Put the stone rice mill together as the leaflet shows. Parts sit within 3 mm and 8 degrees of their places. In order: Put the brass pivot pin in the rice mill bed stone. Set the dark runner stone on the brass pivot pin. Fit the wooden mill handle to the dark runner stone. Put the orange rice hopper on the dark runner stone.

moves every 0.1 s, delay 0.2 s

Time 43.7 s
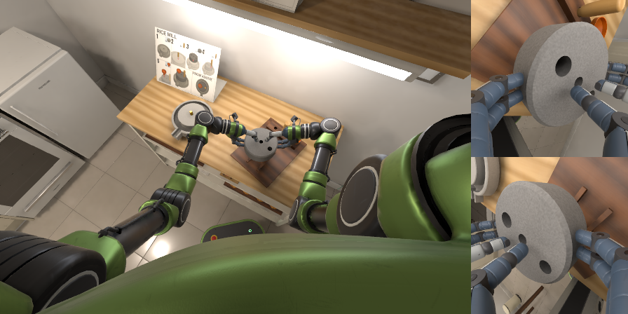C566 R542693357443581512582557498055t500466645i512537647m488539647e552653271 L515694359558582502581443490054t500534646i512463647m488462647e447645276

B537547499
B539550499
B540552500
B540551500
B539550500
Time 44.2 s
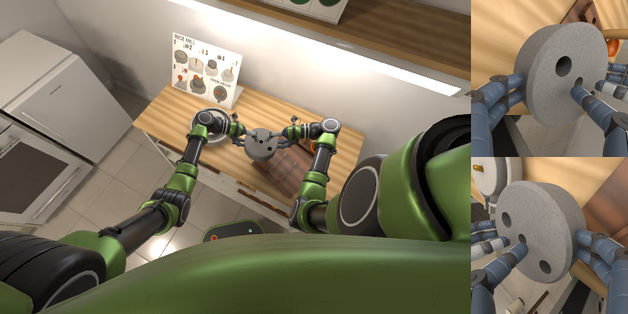C566 R544693356443582511582557498055t500466645i512537647m488539647e553653270 L516694358558581502581442490054t500534646i512464647m488462647e448645276

B537547500
B534543500
B529537499
B524530499
B518523500
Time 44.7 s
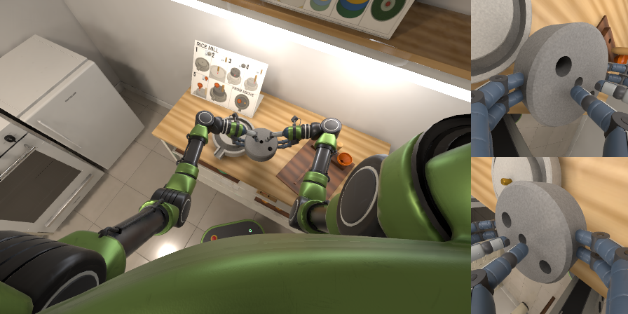C566 R545693356444582511582557498055t500466645i512537647m488538647e556653269 L517694358558581502581442490054t500534646i512463647m488462647e451645274

B512515500
B505507500
hold
hold
hold
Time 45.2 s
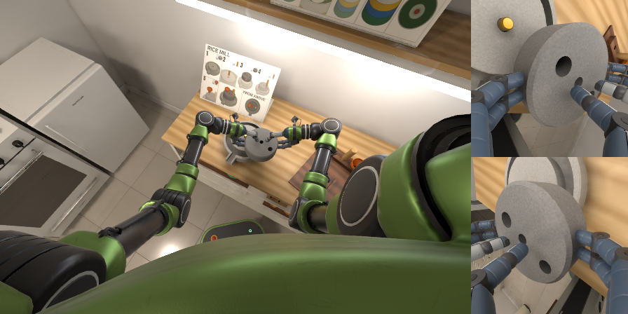C566 R545693355444582512582557498055t500466645i512537647m488538647e558653268 L517694357558581502581442490054t500534646i512464647m488462647e453646273

hold
hold
hold
hold
hold
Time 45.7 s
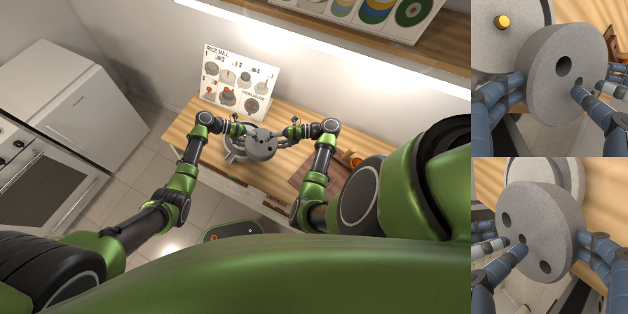C566 R544693356443582511582557498055t500466645i512537647m488539647e556653269 L516694358558581502581442490054t500534646i512464647m488462647e452645274

hold
hold
hold
hold
R481495503501498505500 L509491501501500495500
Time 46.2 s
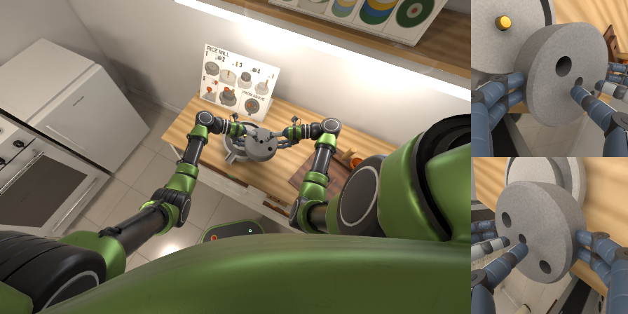C566 R544693356443582512582557498055t500466645i512537647m488539647e556653269 L516694358558581502581442490054t500534646i512464647m488462647e452645274

R476493509501496505500 L505489506501499495500
R468490519500494506500 L497486514501497494500
R461488529500492506500 L489484522500495494500
R454488538500490506500i500457485 L482483529500493494500
R450490543500489505500 L478485534500492495500
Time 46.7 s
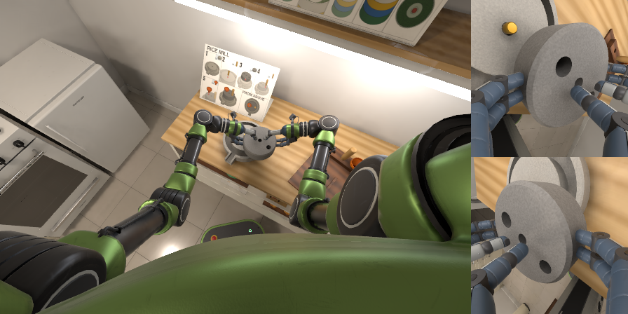C566 R540692360443582509582557500055t500466645i512537647m488539647e558652275 L513693361558581504582443493054t500534646i512464647m488462647e450645276

R451496539500489505500 L480492532501492495500
R457502532501491505500 L486499526501494495500
R466506519501493506500 L495504516501496495500
R475507508 L504503508
R481504501 L510500502
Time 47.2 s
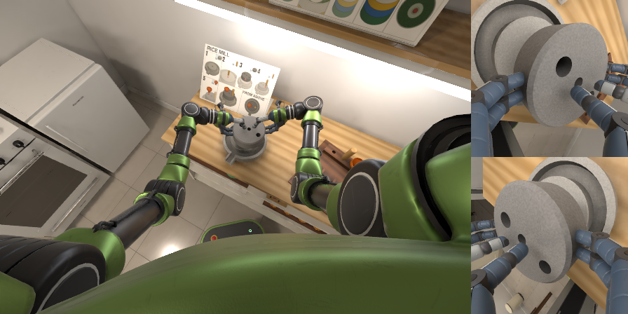C566 R528692376442582502581557509054t500466645i512537647m488538647e559647291 L501693373557581510582442503054t500534646i512464647m488462647e448642281

Rm500457485
hold
hold
hold
R486499497499499506500 L515493500500502496500
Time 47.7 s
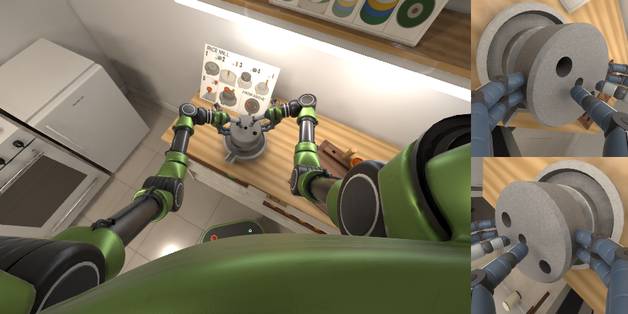C566 R526694378442581501581558511054t500466645i512537647m488538647e558646294 L499695375557582511582443504054t500534646i512464647m488462647e447641283

R487502497498499507500 L516495500499502497500
R487504496498499508500 L516497499
R486505496 L515499499
R485505496 L515500498
R485504496 L514501498
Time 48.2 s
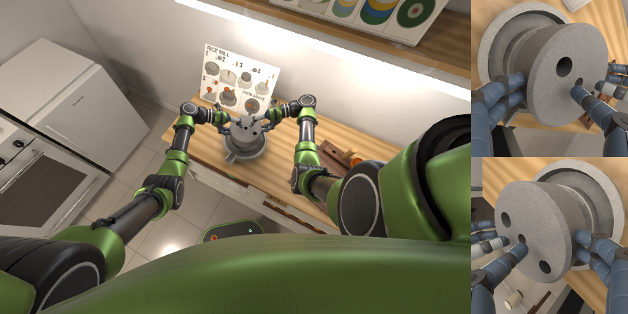C566 R527696378441581500580559510054t500466645i512537647m488538647e559646295 L499696376556583510583444505054t500534646i512464647m488462647e448640284

R485504496 L514501498
R485504495 L514501498
R485504496 L514501498
R485504496 L515500498
R485504496 L515500499
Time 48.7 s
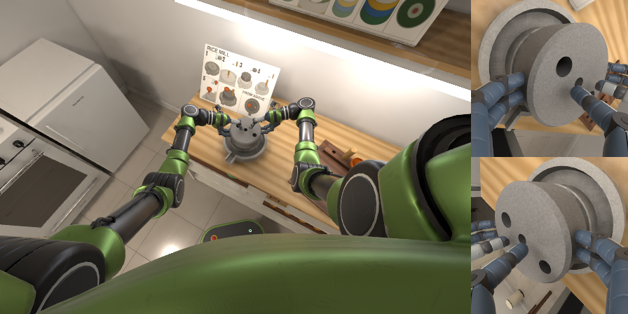C566 R527699378440580500580560509054t500466645i512537647m488538647e559645296 L499700375555583509583444505054t500534646i512464647m488462647e448639285

R485505495 L515500499
R486505495 L514501498
R487505496 L512501498
R488504497m500457485 L511500498
R489504497 L511501498
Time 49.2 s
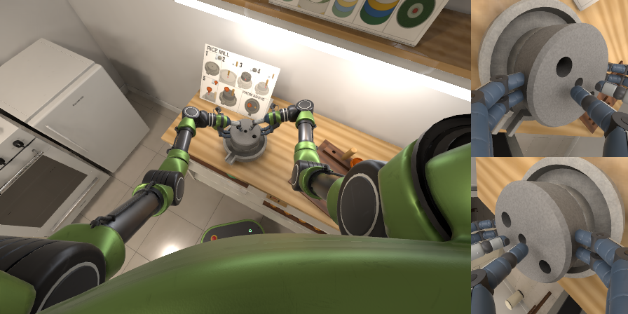C566 R527703378440580500580560509054t500466645i512536647m488537647e560645297 L499704376555583509583444505053t500534646i512465646m488463647e448638287

hold
R486502496 Li500537487
Ri500464487 Li500535488
Ri500465488m500464487 Lm500536488
Ri500466488 Li500533489
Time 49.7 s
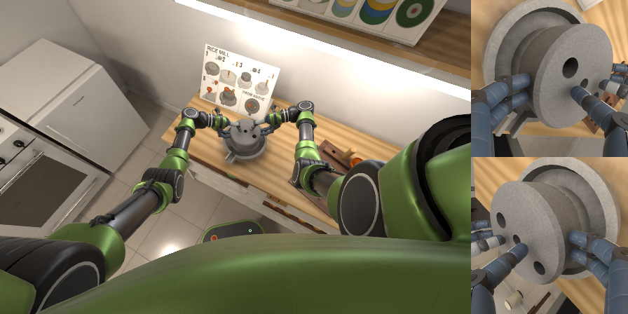C566 R528705379440580500580560510047t500466645i512530645m488531645e560644300 L498705377555583510583444505047t500534646i512471645m488469645e447638289

Ri500467489m500465488 Li500533490
R486500496t500492500i500475493m500472492 L513497498t500508500i500525494m500528492
R489500496i500477494m500474493 L510497498i500523495m500526493
R493500496i500478495m500476494 L506497497i500521496m500525494
R498500497i500480495m500478494 L501497497i500519496m500523495
R502499497i500483496m500480495 L496497497i500517497m500521495
R505497497i500486497m500483496 L494495496i500513498m500518496
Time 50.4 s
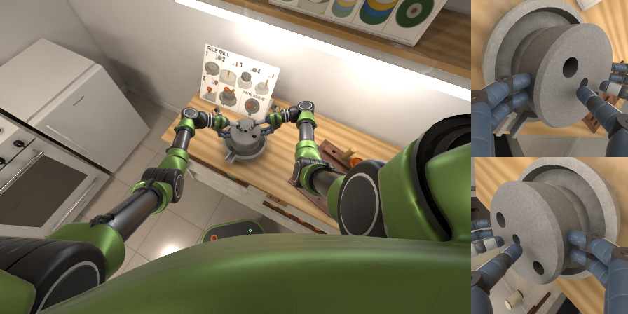C566 R529705379439579500579561510053t500458645i512528645m488529645e561644300 L498705376556582510582443504053t500541646i512472646m488470646e447638289

R506494497i500491498m500487497 L493493496i500509499m500514497
R505493497i500496500m500494499 L494491496i500503499m500508498
R503494498i500503501m500501500 L495492497i500497500m500502500
R502496499i500509502m500507502 Li500492501m500496501
Ri500517502m500516503 Li500484502m500486502
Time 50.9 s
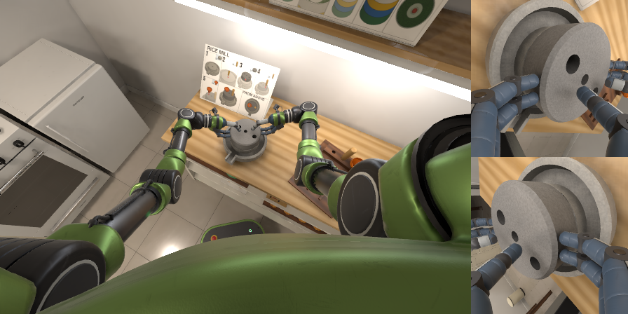C566 R531704379437577499577563510044t500458645i512521644m488519644e562643301 L495703376559580510581441503044t500542646i512479645m488481644e446638288

Ri500517501m500518502 Li500484501m500481502
Rm500515501 Li500488501m500483502
Ri500507500 Li500493500m500489501
Lm500495500
Rm500502500
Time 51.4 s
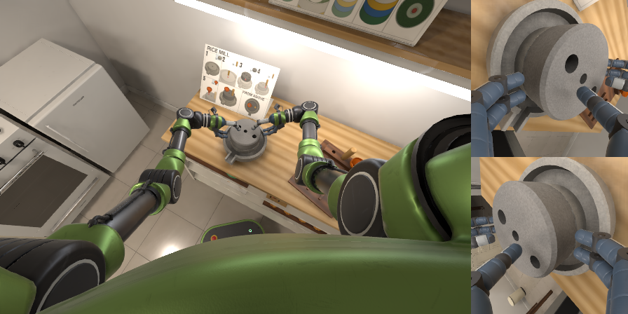C566 R531703379436577499577563510064t500458645i512539646m488539646e562643301 L495703376559580509580441504064t500542646i512461647m488461647e445638288

R499498499
R498498499 L499498498
hold
hold
hold
R502498497500501499500t500504500i500496500m500496500 L495499496502499500500t500496500i500504500m500504500
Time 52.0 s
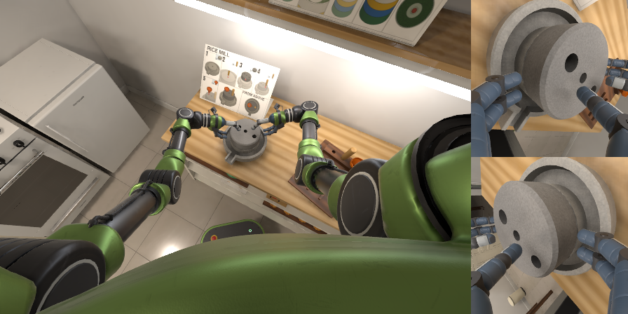C566 R531703379436577499577563510065t500458645i512541646m488541646e562643301 L495702376559580509580441504065t500542646i512459647m488459647e445638288

R506498496t500505500i500495500m500495500 L489499494503499500500t500495500i500505500m500505500
R508498496500502498500t500505500i500495500m500495500 L478498490505498500500t500495500i500505500m500505500
R509497496500502498500t500505500i500495500m500495500 L469497487508497500500t500495500i500505500m500505500
R511497495500502497500t500503500i500498500m500498500 L457497482511496500500i500503500m500503500
R515497494500503497500t500506500i500496500m500496500 L448498478514495501500t500491498i500507499m500507499
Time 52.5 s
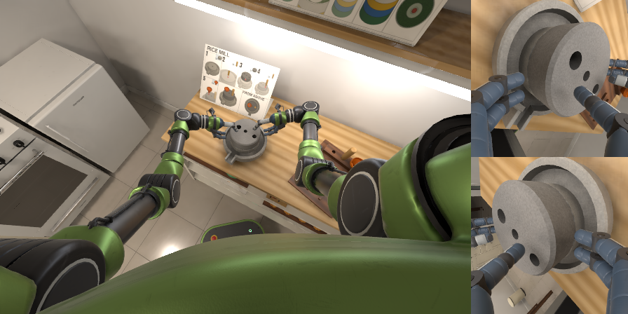C566 R533703379437578500578562509056t500463645i512536646m488536646e562644299 L491702374559580513580441503056t500537646i512464647m488464647e443642282

R525496491500505495500t500501500i500499500m500499500 L443500476515495501500t500497500i500502500m500502500
R537495488500507493500t500504500i500496500m500496500 L444504476514495501500t500501500
R550493485499510491500t500499500i500499500m500499500 L452510479512495501500
R561492483499512489500m500501500 L463515484509496501500i500499500m500499500
R567492481498513487500t500498500i500501500m500501500 L477516489506498501500
